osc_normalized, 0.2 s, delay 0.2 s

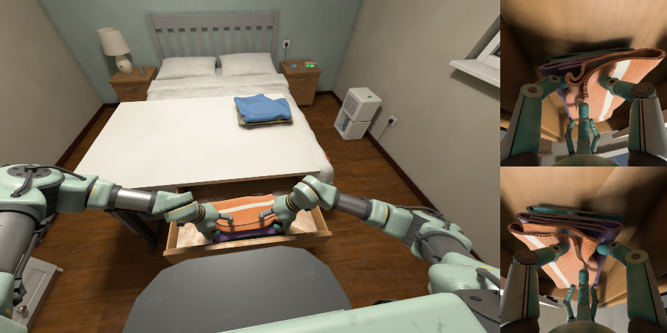R 413 -135 775, 16 37 -92, -89 46 3, 51, tips 0 -34 146, 28 16 146, -30 17 146. L 419 54 775, 16 -37 -91, 89 46 -3, 50, tips 0 35 146, 27 -16 147, -29 -17 146. Base. Head -8 48. Camera 103 -12 1433, 66 -9 -74, -14 -99 0

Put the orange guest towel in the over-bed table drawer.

[-0.006, 0.000, 0.003, 0.005, 0.016, -0.002, 0.29, 0.000, 0.010, -0.003, 0.000, 0.000, 0.000, 0.000, 0.000, 0.000, -0.013, -0.004, 0.001, 0.001, 0.016, 0.000, 0.98, 0.000, -0.166, -0.047, -0.160, 0.094, -0.089, 0.165, 0.095, -0.080, 0.000, 0.000, 0.000, 0.000, 0.000]
